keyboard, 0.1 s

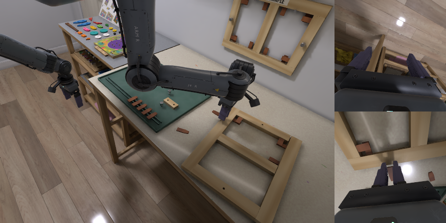R 264 542 553, -1 100 1, -63 0 -78, 18. L -463 701 779, 0 100 0, -82 0 58, 94. Base. Camera 1395, 4 69 72, 100 -6 0

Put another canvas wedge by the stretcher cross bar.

R> d11 f1 s20 x1
